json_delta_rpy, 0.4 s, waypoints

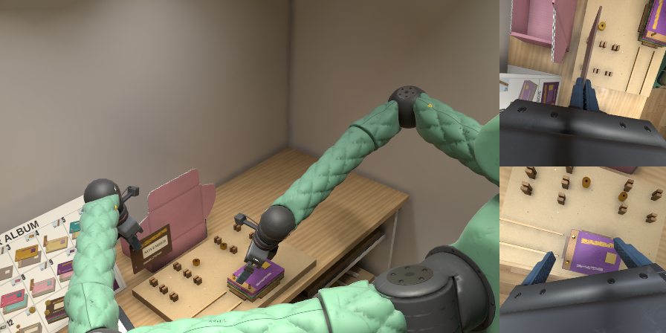R 667 250 940, 45 18 -87, 67 -72 19, 110. L 819 512 1007, 10 -33 -94, -95 -30 0, 2. Camera -368 818 1942, 75 -42 -51, -50 -87 -2

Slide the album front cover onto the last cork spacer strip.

{"right": {"position": {"x": 4.5, "y": -19.5, "z": 32.7}, "rotation": {"roll": -7.4, "pitch": -9.2, "yaw": 23.6}}, "left": {"position": {"x": -30.3, "y": -81.4, "z": 3.1}, "rotation": {"roll": -4.9, "pitch": 14.6, "yaw": -1.0}, "grip": 0.00}}
